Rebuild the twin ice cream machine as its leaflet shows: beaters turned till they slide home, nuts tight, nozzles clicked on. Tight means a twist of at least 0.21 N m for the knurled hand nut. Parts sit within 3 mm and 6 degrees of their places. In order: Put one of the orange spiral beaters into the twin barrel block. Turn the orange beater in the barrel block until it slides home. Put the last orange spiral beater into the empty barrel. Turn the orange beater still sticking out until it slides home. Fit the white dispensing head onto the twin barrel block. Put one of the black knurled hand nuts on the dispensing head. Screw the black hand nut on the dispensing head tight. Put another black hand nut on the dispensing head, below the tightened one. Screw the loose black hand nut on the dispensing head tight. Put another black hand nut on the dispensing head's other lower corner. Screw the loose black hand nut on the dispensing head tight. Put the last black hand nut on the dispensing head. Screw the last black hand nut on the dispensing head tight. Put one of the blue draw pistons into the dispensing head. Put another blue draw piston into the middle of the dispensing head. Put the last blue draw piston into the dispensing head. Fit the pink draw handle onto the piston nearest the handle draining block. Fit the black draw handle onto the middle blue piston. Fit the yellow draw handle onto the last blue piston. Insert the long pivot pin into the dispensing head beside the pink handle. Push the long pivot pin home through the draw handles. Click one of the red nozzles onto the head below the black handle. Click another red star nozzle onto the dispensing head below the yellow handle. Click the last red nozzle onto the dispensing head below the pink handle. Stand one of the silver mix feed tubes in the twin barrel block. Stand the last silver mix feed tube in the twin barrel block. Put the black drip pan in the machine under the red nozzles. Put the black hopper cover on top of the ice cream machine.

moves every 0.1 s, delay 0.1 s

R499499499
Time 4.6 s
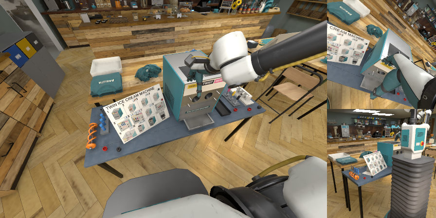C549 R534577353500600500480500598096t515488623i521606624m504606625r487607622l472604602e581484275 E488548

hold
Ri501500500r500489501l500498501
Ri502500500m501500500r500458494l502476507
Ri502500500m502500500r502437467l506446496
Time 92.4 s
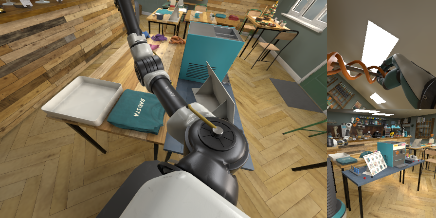C552 R465471433512498599473404501006t514533623i523552624m506555625r490543556l478542551e488557342 E446549

R501472496e503471497
R500476497e504474498
R499478499m499481488e505476498
R500479499e505477499
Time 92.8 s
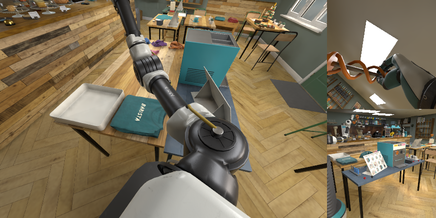C551 R462470435512498599473404501006t514533623i523552624m506555625r490543556l478542551e486555342 E446549

R500482498e505480499
R500488497e507486499
R500493497
hold
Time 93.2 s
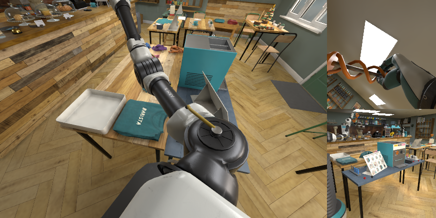C550 R460474437512498599473404501006t514533623i523553624m506555625r490543556l478542551e486557343 E446549

hold
hold
hold
R501496496
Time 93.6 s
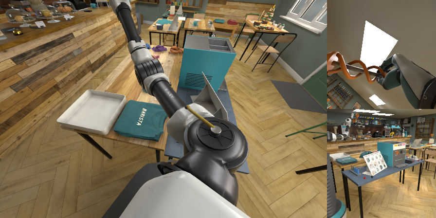C550 R460474437512498599472404501006t514533623i523553624m506555625r490543556l478542551e486557343 E446549

B498499500
B495498501
B490496502
B486495502
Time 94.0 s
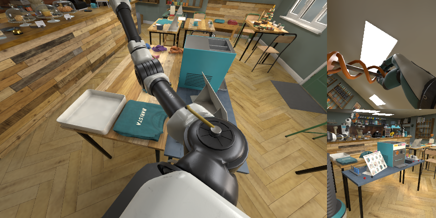C550 R460474437512498599472404501006t514533623i523553624m506555625r490543556l478542551e487557343 E446549

B481493503
B477492504
B473490504
B470488504
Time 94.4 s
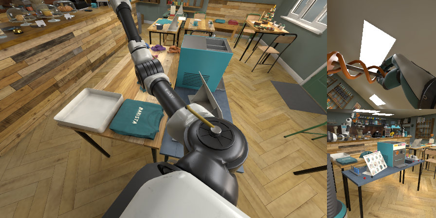C550 R460474437512498599473404501006t514533623i523553624m506555625r490543556l478542551e487557343 E446549

Rt508528488i499495498m499480487 B466487505
B463486506
B460485507
B456483507
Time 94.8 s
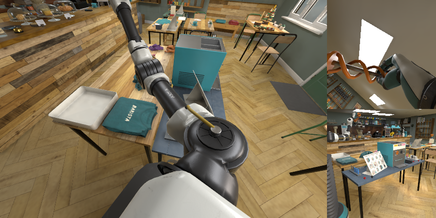C550 R460474437512498599472404501006t514533623i523553624m506555625r490543556l478542551e487557343 E446549

B453482507
B451481508
B448480509
B447479509
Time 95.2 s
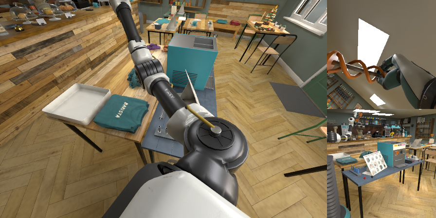C550 R460474437512498599473404501006t514533623i523553624m506555625r490543556l478542551e487557343 E446549

B445479509
B443478509
B442478509
B441478509
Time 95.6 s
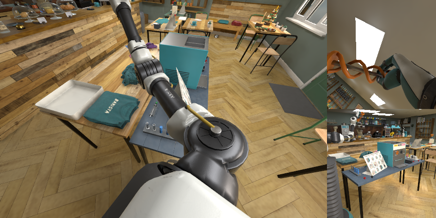C550 R460474437512498599473404501006t514533623i523553624m506555625r490543556l478542551e486557343 E446549

B441478509
Rt508528488i499496499m498480487 B441477509
B440477510
B441477510
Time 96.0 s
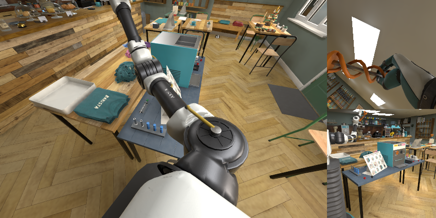C550 R460474437512498599472404501006t515533623i523553625m507555625r490543556l478542551e486557343 E446549

B443478509
B444478509
B444478509
B446479509
